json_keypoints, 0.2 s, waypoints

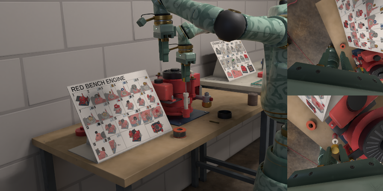R 472 118 978, 0 0 -100, 64 -77 0, 24. L 470 405 1111, 0 0 -100, 57 -82 0, 34. Base. Camera 66 1513 1263, 39 -89 -24, -92 -39 -5
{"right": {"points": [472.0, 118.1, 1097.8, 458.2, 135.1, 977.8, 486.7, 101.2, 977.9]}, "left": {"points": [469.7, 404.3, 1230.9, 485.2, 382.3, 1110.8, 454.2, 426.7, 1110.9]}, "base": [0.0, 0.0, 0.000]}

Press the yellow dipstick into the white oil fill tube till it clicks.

{"right": {"points": [471.9, 118.1, 1067.8, 466.0, 125.8, 947.8, 478.9, 110.5, 947.9]}, "left": {"points": [468.5, 405.1, 1230.4, 484.7, 382.8, 1110.5, 453.6, 427.1, 1110.3]}, "base": [-0.1, 0.0, 0.000]}
